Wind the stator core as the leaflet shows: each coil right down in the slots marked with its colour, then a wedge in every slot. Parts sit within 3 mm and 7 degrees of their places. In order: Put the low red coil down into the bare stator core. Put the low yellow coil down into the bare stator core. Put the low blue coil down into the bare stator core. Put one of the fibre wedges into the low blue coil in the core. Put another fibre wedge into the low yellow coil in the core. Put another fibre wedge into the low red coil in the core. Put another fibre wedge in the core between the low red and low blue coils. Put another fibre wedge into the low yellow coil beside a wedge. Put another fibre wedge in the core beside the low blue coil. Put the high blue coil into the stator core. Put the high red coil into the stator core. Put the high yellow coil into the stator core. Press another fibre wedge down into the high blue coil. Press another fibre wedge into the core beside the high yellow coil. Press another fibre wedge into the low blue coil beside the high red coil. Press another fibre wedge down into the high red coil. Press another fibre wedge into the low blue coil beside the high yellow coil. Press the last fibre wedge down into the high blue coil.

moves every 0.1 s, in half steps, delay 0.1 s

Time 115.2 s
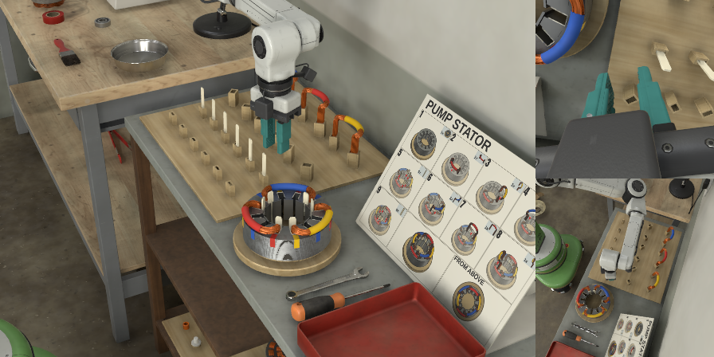C533 R499718616501600499422501563028e461649685

R516500634502458500500
R516502634502456501500
R514502634500456502500e433490545
R514502634500456500500e437490538
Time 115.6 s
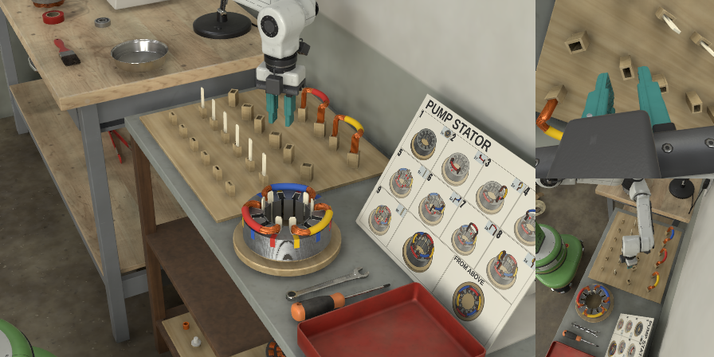C533 R503719644500600500407500536028e445648699

R514502634502456500500e444494530
R516502632502456500500e452496524
R514502634500456500500e461498518
R514500634500456500500e468496514
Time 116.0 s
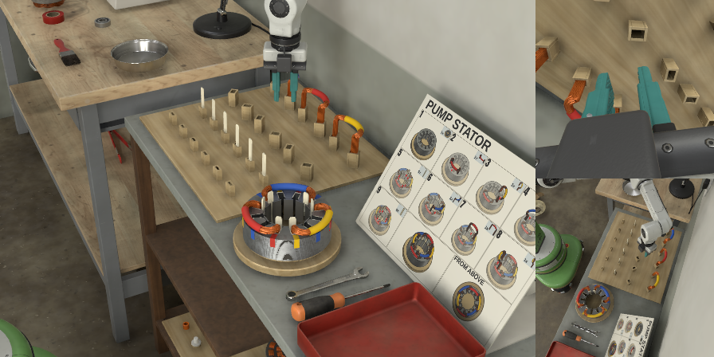C533 R506719672500600500400500505028e432647706

R514502634502456500500e480496509
R516502634502458500500e491496504
R516500632500462500500e500498500
R515500628500468500500e512494497
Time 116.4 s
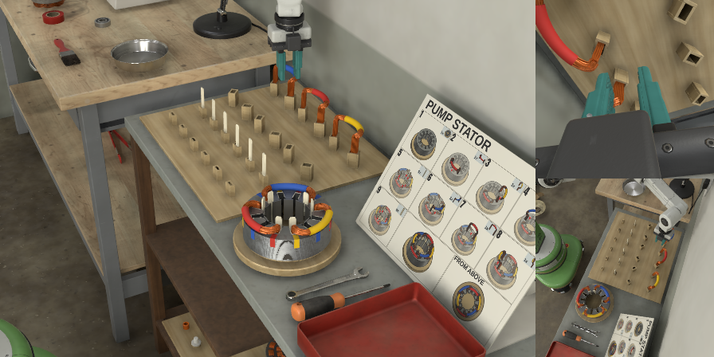C533 R509719701500600500404500473028e428646708

R515502618502474500500
R512500590502482500500
R508500560502490500500
R505500528
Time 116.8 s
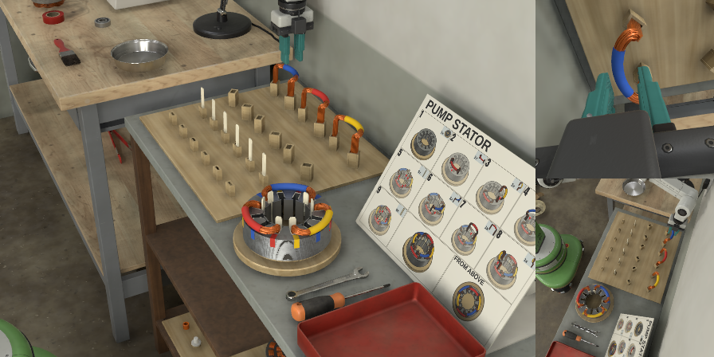C533 R511720723500600499410499457028e431646707

hold
hold
hold
hold
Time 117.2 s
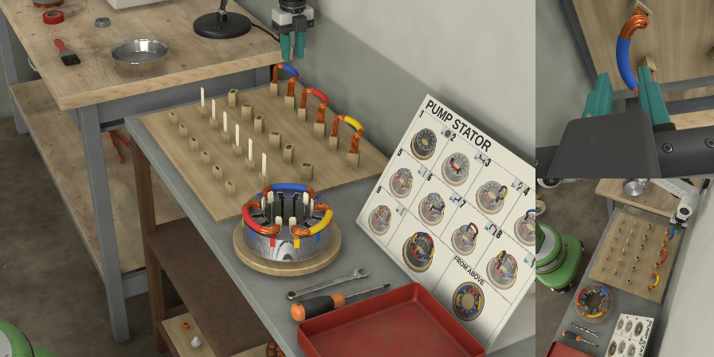C533 R511720725500600500410500457028e433645706

hold
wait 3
R500518498
R500536498
R501546498
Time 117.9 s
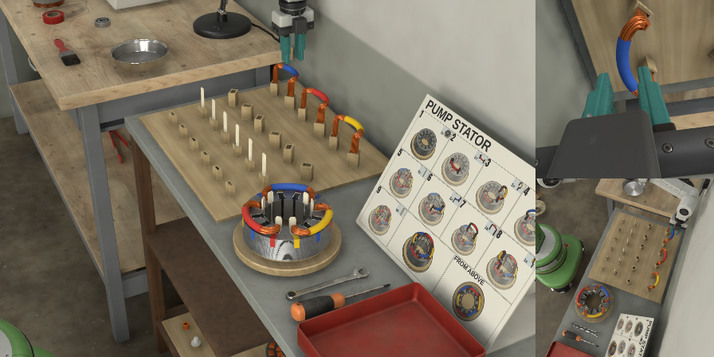C533 R511722725500600500410500457028e433646706

R502540500
R500526500
hold
R500500500
